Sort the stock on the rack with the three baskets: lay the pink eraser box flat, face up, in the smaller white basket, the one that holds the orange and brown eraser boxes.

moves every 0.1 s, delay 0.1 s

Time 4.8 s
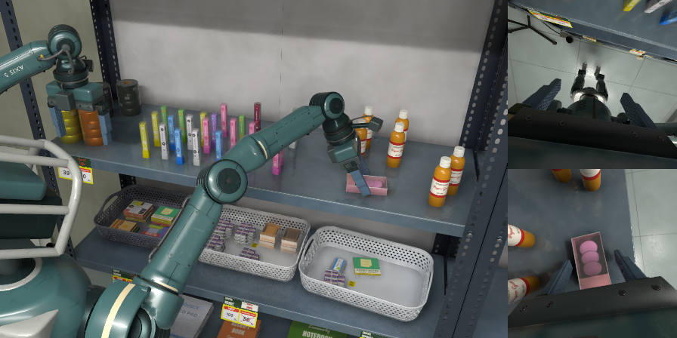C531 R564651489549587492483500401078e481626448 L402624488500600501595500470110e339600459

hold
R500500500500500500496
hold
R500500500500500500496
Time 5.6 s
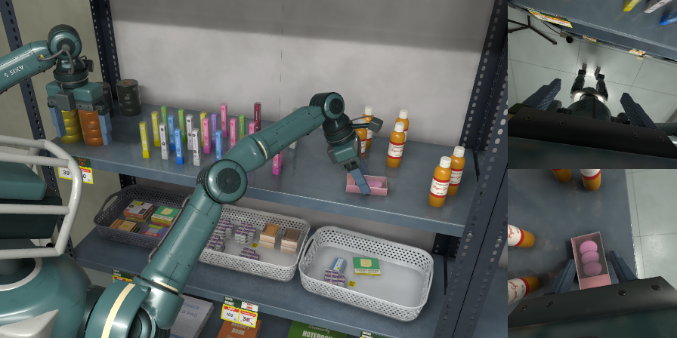C531 R564652489549587492483500401062e481626448 L402624488500600501595500470110e339600459

hold
R500500500500500500496
hold
R500500500500500500496
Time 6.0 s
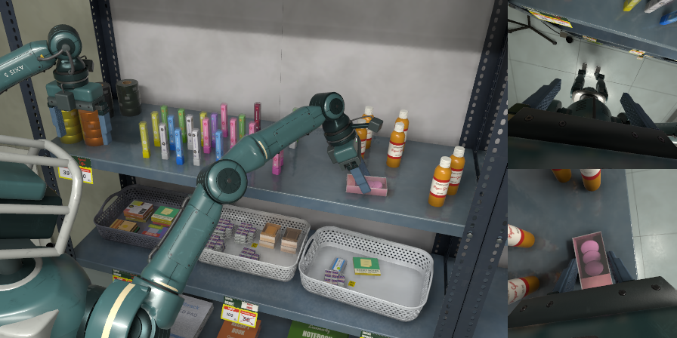C531 R564652489549587492483500401054e481626448 L402624488500600501595500470110e339600459

hold
R500500500500500500496
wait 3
R499494498
R498488494
R497483484500500499500
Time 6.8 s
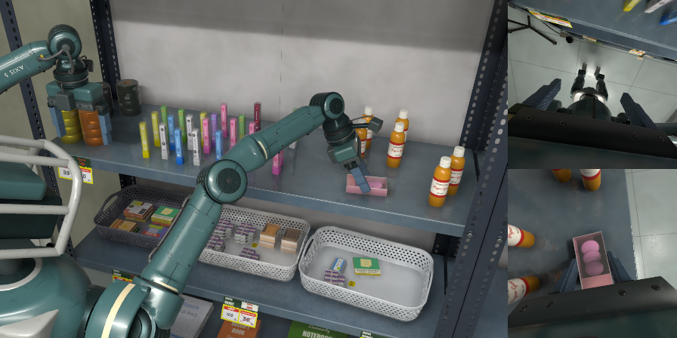C531 R564651489549587492483500401052e481626448 L402624488500600501595500470110e339600459

R495482474500499499500
R492484462500499499500
R491490454500499498500
R492497450
